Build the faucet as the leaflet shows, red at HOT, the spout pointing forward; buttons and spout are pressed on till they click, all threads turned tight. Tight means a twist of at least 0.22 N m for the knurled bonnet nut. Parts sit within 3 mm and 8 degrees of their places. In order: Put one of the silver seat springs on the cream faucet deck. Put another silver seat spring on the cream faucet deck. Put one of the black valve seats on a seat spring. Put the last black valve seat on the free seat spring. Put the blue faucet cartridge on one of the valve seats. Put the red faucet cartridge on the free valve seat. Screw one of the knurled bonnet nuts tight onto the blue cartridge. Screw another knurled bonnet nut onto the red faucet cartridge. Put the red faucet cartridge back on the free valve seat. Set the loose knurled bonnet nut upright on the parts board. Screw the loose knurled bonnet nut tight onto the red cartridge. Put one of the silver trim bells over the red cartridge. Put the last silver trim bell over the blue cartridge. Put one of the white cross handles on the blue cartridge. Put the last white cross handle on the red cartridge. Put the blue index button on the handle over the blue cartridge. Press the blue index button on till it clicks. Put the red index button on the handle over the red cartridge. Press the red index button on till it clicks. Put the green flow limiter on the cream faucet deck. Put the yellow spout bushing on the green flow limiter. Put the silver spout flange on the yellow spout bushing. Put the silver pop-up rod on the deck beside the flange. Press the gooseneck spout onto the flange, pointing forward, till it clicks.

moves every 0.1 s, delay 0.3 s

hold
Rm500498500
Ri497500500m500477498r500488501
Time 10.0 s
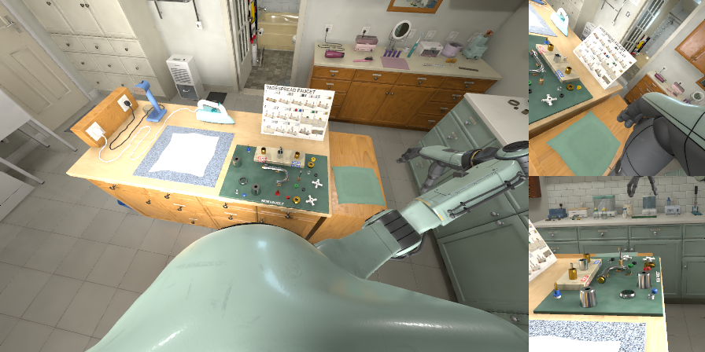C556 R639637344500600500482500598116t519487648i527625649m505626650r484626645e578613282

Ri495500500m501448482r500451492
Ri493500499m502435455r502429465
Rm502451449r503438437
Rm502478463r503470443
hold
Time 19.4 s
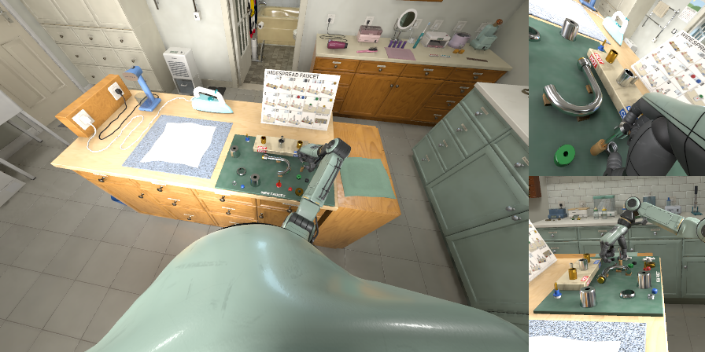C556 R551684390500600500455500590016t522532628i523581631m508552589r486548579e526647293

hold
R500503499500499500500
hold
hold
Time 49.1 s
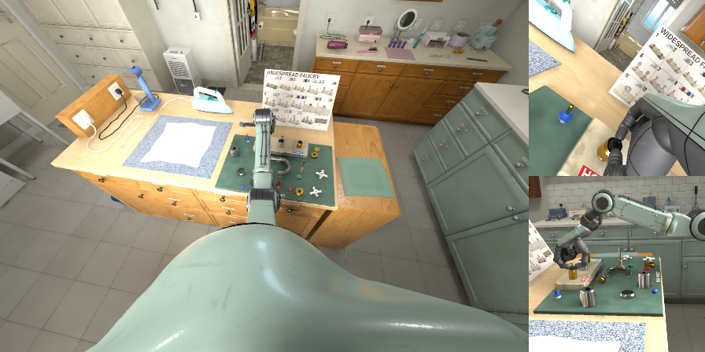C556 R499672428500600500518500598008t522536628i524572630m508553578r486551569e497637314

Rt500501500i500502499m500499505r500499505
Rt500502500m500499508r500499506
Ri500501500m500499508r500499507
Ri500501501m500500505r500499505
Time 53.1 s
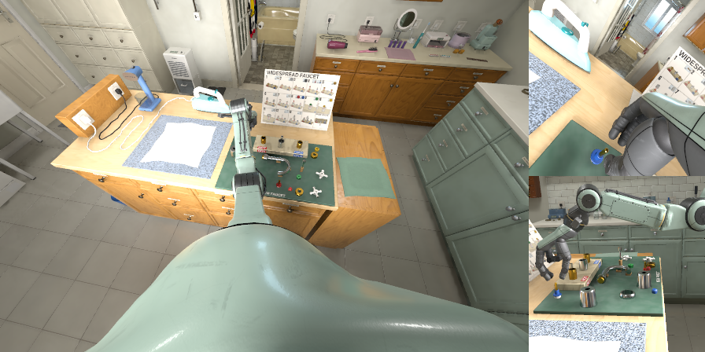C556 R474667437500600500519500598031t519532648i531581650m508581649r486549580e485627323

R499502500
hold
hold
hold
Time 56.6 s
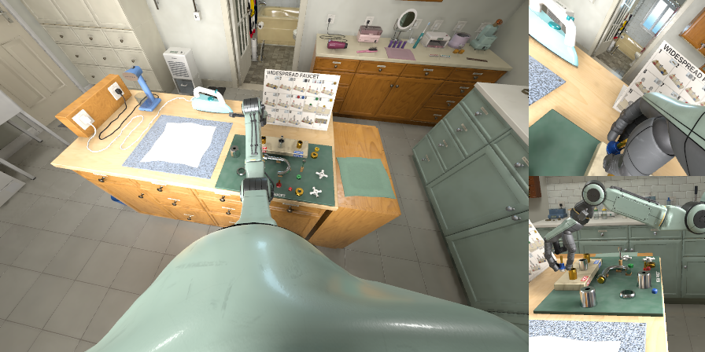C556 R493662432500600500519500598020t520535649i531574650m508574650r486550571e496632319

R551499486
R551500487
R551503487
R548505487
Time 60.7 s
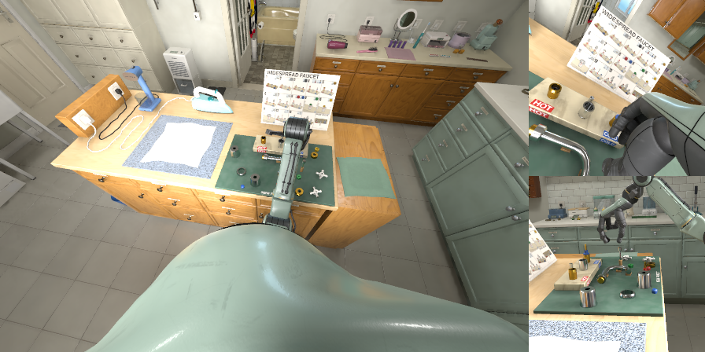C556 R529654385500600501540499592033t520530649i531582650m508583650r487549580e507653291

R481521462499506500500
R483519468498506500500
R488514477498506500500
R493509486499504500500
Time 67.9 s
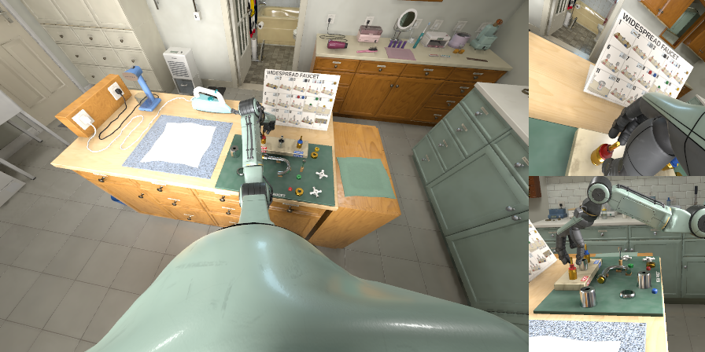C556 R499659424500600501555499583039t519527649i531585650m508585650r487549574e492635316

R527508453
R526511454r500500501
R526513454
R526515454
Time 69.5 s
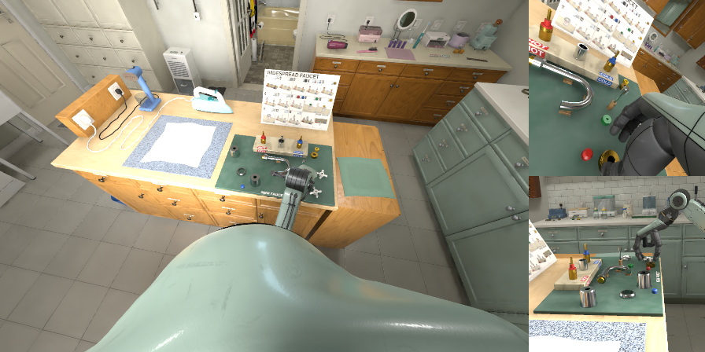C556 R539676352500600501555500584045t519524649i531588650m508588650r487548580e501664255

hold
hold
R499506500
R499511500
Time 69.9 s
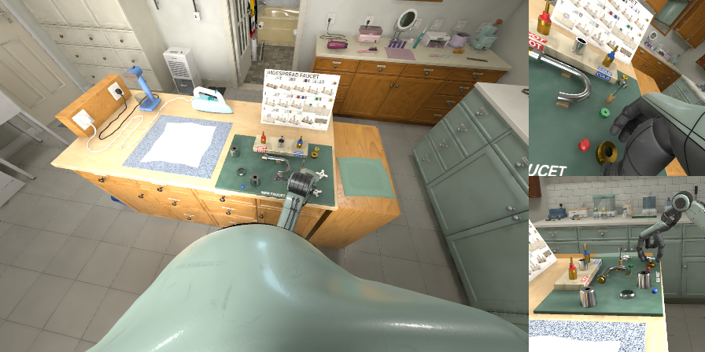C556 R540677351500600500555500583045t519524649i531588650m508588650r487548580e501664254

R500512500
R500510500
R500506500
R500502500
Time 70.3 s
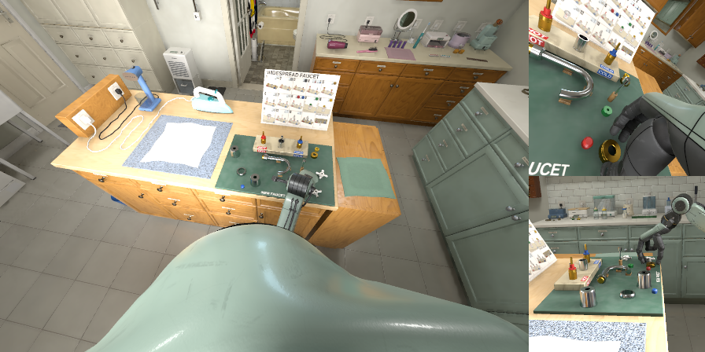C556 R540681351500600500555500583045t519524649i531588650m508588650r487548580e500665253

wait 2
Rt500504500i500495500m500496500
Rt500505500i500494500m500494500
Rt500505500i500493500
Rt500504500i500493499m500494499
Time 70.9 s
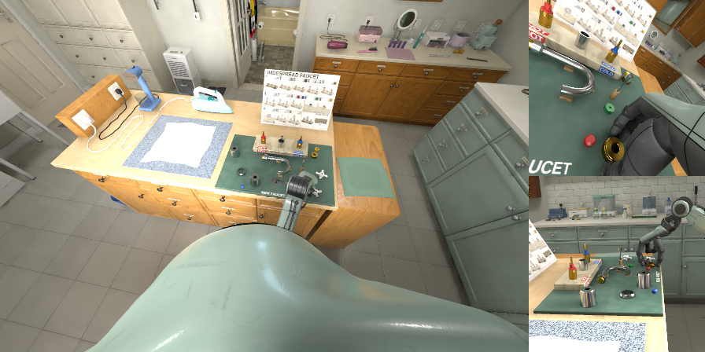C556 R540682351500600500555500583044t519524649i531588650m508588650r487548580e500665252

Rt500504500i500493500m500494500
Rt500501500i500498500m500499500
Rt501508498i499496499m500497499r500500498
Rt501516496i498493498m499494497r500500496
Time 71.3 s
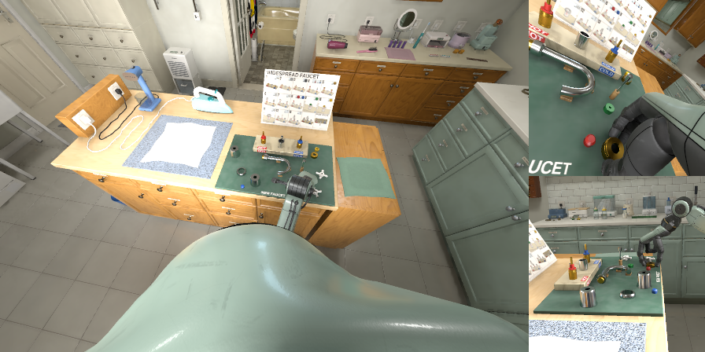C556 R540682351500600500555500583034t519529649i531581650m508581650r487548580e500665252

Rt502521495i498491497m499491496
Rt501519495i499490497r500500496
R500495500t501520495i499489497m500491497r500500497
R500487501t501519495r500500497
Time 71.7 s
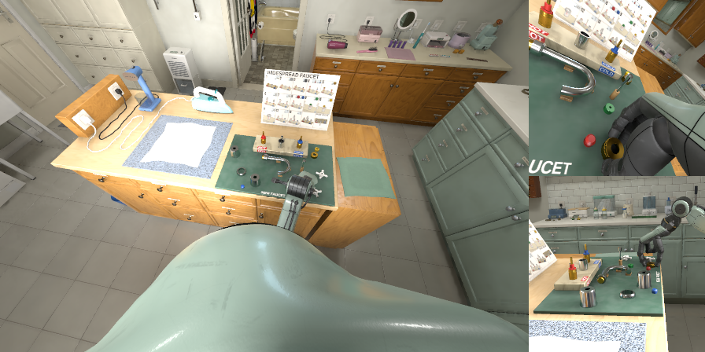C556 R540682351500600500555500583032t520530648i531580650m508580650r487548577e500665252

R501476507r500501497
R501466514
R502462523r500501497
R503465531
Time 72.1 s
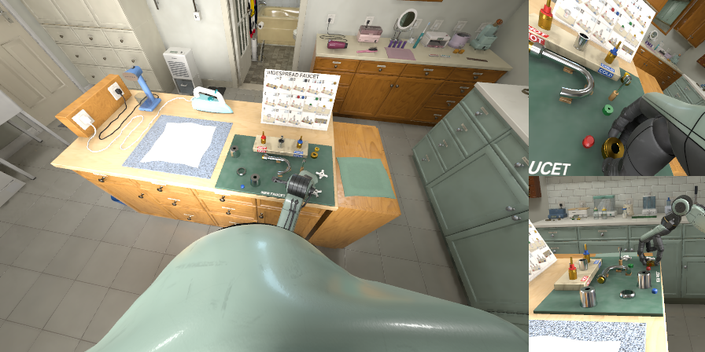C556 R540679351500600500555500583031t520530648i531580650m508580650r487548573e501664256

R504469538r500501497
R504474543
R504479546
R504482547r500502499
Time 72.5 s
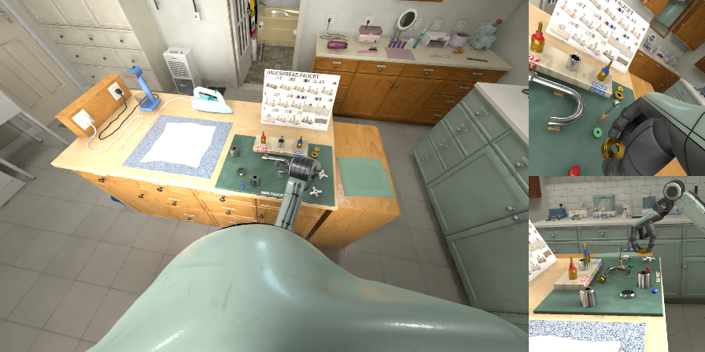C556 R541663363500600500555500583031t520531648i531580650m508580650r487550570e507660275

R505486548
R505489549
R504492550
R504494550
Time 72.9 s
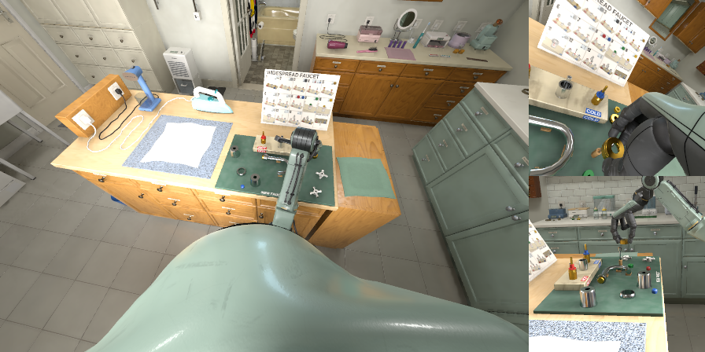C556 R543654383500600499555501583031t520531648i531580650m508580650r487551568e512650295

R505497547
R504500543
R503503534
R502506522
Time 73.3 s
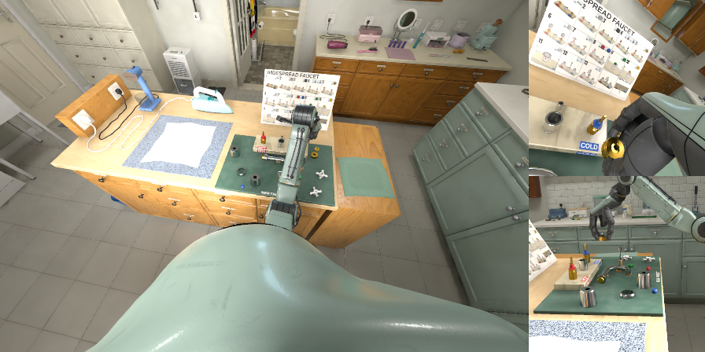C556 R545651405500600499555501583031t520531648i531580650m508580650r487552568e514639310

R501506512
R501504504
R501503500
R500502499
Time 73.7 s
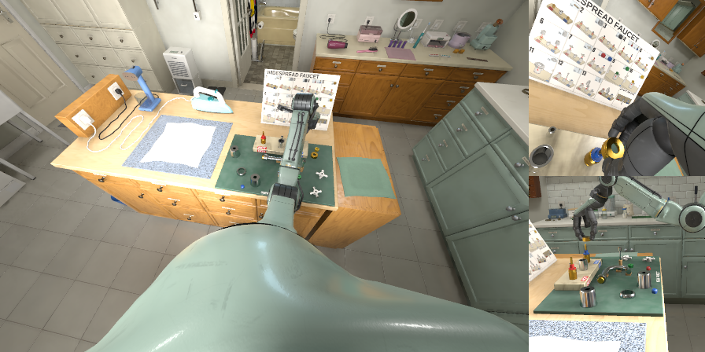C556 R546652418500600499555501583031t520531648i531580650m508580650r487552568e515633316

hold
hold
hold
R500503500
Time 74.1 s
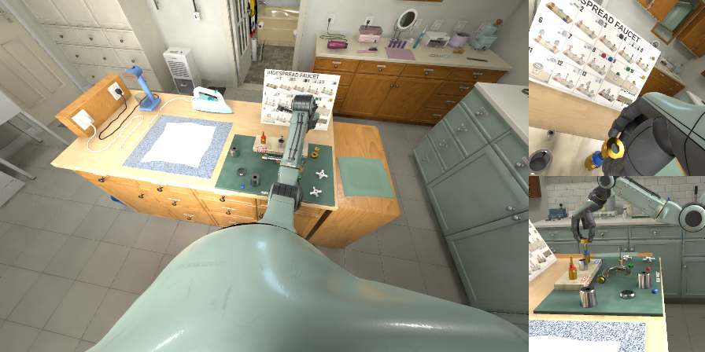C556 R546653419500600500555500583031t520531648i531580650m508580650r487552568e514633316

R501506500
R501512500
R500515500
R499517500
R500517500500501500500
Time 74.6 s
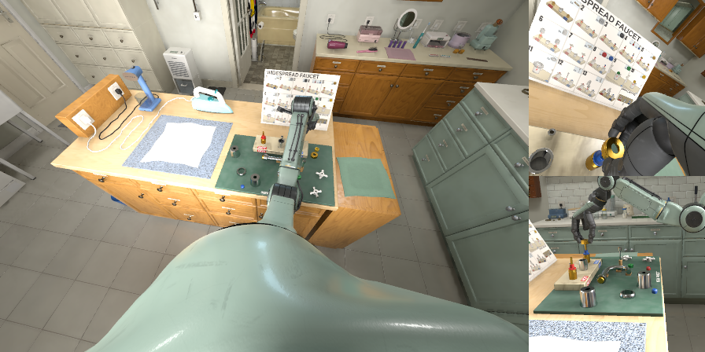C556 R546655419500600500555500583031t520531648i531580650m508580650r487552568e514634315

R500514500500505500500
R500509500501510500500
R499507500500513500500
R499506500500513500500
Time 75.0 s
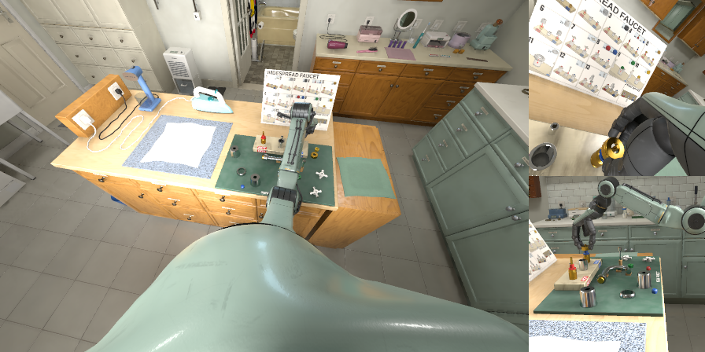C556 R547663419500600500557500582031t520531648i531580650m508580650r487552568e514636313

R499504500500513500500
R500504500500513500500
R500502500500513500500
R499502500500513500500
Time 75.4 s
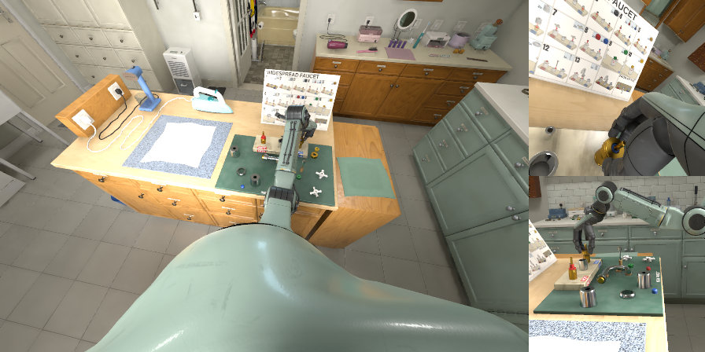C556 R546666419500600500571500570031t520531648i531580650m508580650r487552568e511636315

R500501500500513499500
R500501500500512499500
R500501500499507500500
hold
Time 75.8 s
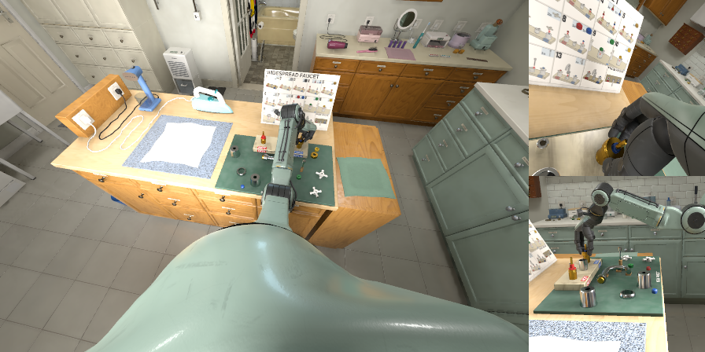C556 R546667419500600501584500555030t519530648i531580650m508580650r487552568e509633317

R500501500500500500500
hold
Rt501515497i498492498m500493498
R500502500t500505499i499497499m500498499
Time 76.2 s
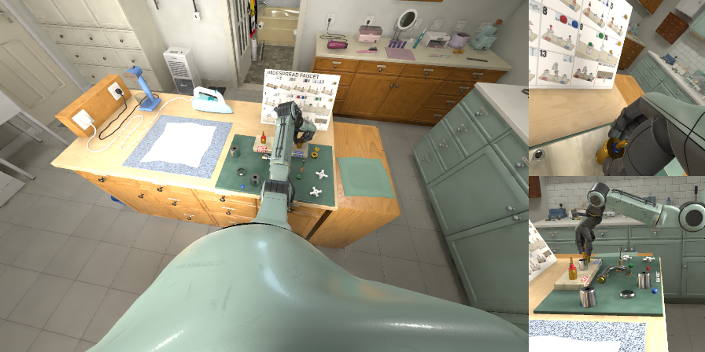C556 R546667419500600500588500547031t519530648i531580650m508580650r487552568e508632319

Rt500499500i500501500m500501500
R500503500
R500503500499500501500t500499500i500501500m500501500
R503505501497500505500i500501500m500501500
R506507503495500510500t500497500i500503500m500503500
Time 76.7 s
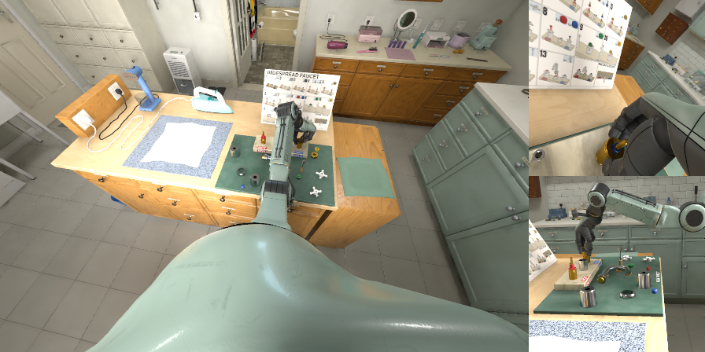C556 R546668419500600500588500547034t519529649i531581650m508581650r487552568e508632319

R510507505494500512500t500494500i500508500m500507500r500498503
R512504507495500511500t501494500i500507500r500497507
R507501511497500506500r500497508
R503500515i499501500r500498508
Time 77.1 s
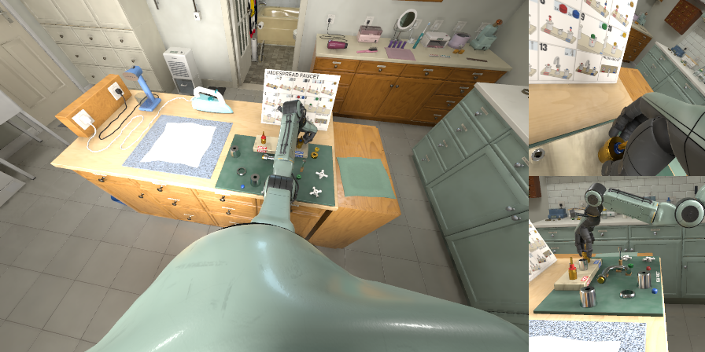C556 R548670420488599493587514547043t518523649i531585650m508584650r487552568e513626323

R504499517t503506500
R509498516t503509499r500500503
R514498511t501511499r500500502
R518499505t499512499
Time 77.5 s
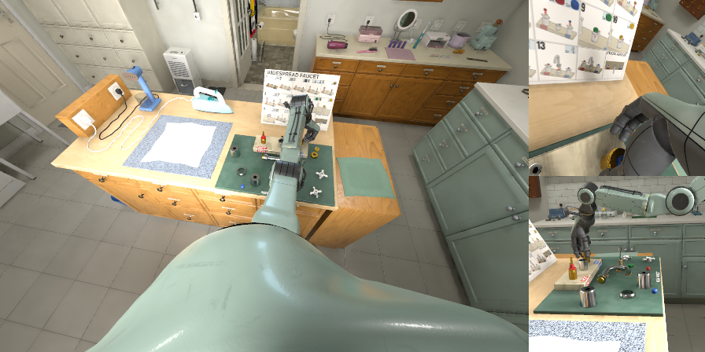C556 R550671425482598490586520546056t519514649i531589650m508589650r487548578e517616330

R519499498t496511499
R518499493t494508499
R514500487t489506499
R508501483t489501500
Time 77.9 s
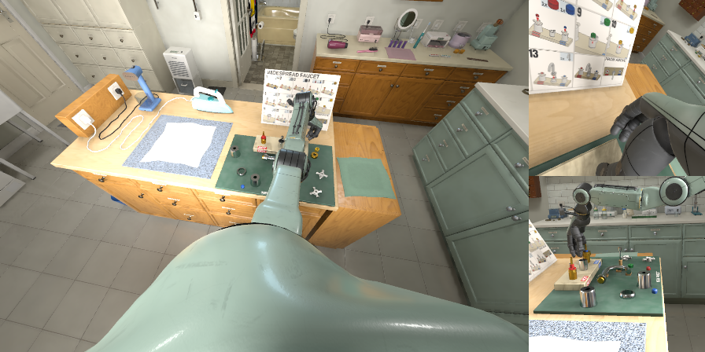C556 R555671428482598491587520546047t528523648i530589650m508589650r487548580e520609332

R501501482t491496501
R494501483t494493501
R489501487t497491501
R485500492t500491501
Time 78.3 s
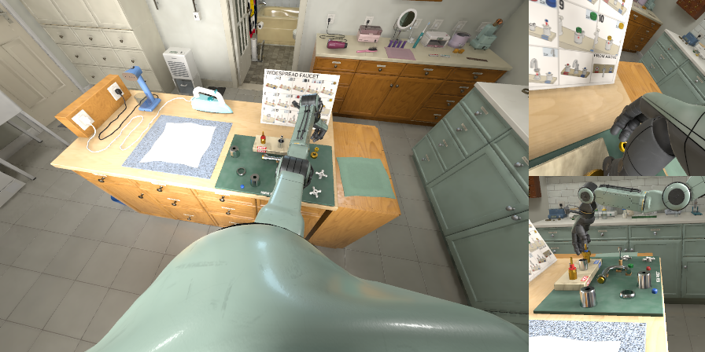C556 R559671422482598491587520546038t517532647i530589650m508589650r487548580e521617328

R482500498t502491501
R483500503t504492501
R485499510t507494501
R488499515t509498501
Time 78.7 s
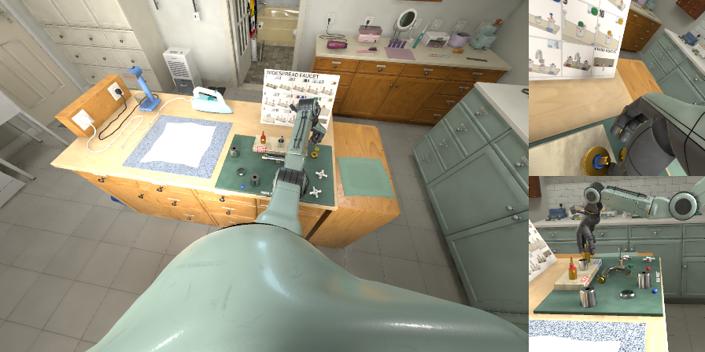C556 R554671418483598491587520546046t512524648i530589650m508589650r487548580e518624324

R495499517t510501501
R501499517t508505500
R507499516t506508500
R512498513t503509499
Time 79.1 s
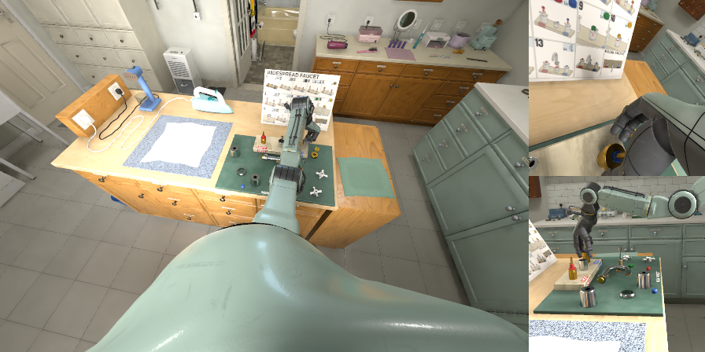C556 R550671423482598490586520546056t518514649i530589650m508589650r487548580e516619327

R516498507t500510499
R518499501t497509499
R518499495t494508499
R515500489t491505499
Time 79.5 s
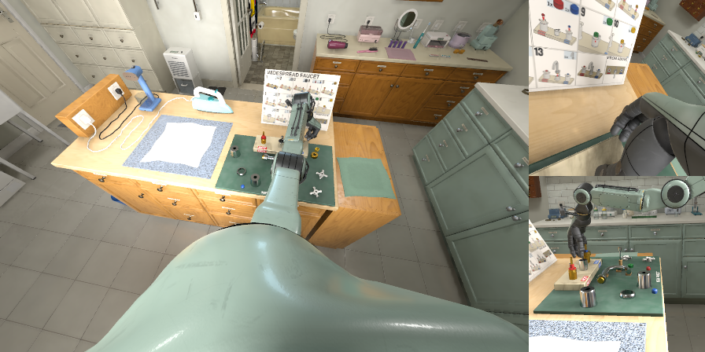C556 R553671428482598490586520546051t527519649i530589650m508589650r487548580e518610332

R510500484t489500500
R504501482t489496500
R496501483t492492501
R490501486t495491501
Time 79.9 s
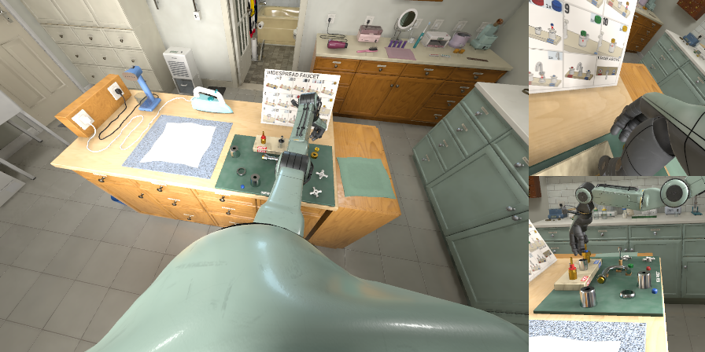C556 R559670425482598491587520546039t523532647i530589650m508589650r487548580e521614329

R486501490t498490501
R483501495t501490501
R482500501t503491501
R483500507t505493501
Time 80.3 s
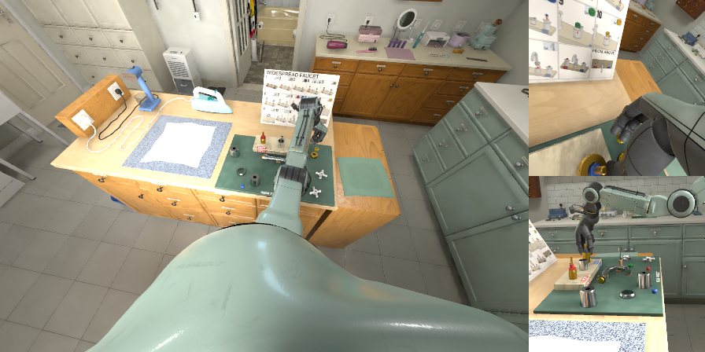C556 R556671419483598491587520546043t514527648i530589650m508589650r487548580e519622324

R487499513t507496501
R492499517t508500501
R499499517t507503501
R505499516t506507500
